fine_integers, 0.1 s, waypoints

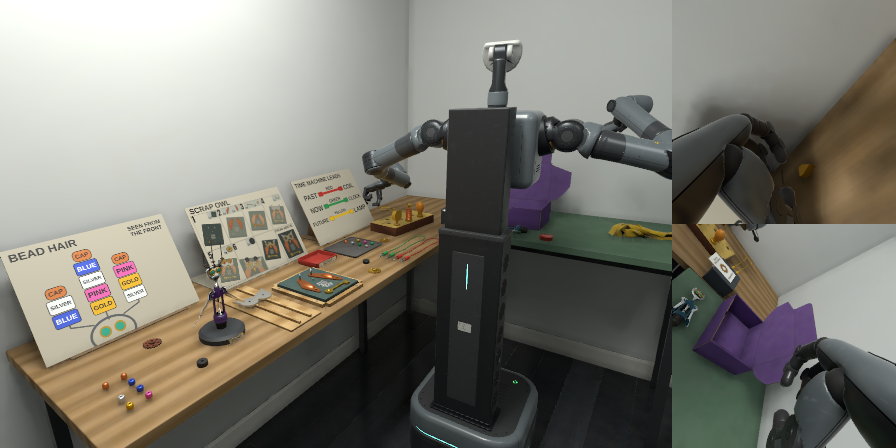R 496 -293 1157, 41 -8 -91, 37 93 9, 14, tips 18 25 107, 26 68 109, 6 43 75, -13 40 66. L 321 677 872, -39 8 -92, 9 -99 -13, 16, tips 17 -23 107, 26 -67 109, 6 -44 75, -13 -41 67. Base. Camera -1450 -410 1378, 77 57 -28, 58 -81 -4
49637,-29293,115661,5320,26539,113,1450,1758,2457,10746,2588,6786,10863,560,4329,7472,-1311,4023,6647,32117,67698,87190,-29663,-1723,6025,1597,1743,-2297,10737,2580,-6702,10882,560,-4387,7530,-1315,-4078,6670,0,0,0

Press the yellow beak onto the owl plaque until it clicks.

49602,-29356,115701,5321,26539,111,1411,1761,2441,10747,2637,6772,10848,560,4372,7431,-1319,4016,6600,31243,68917,86190,-29628,-1949,5923,1192,1743,-2397,10737,2580,-6802,10882,560,-4417,7373,-1315,-3978,6670,94,0,9
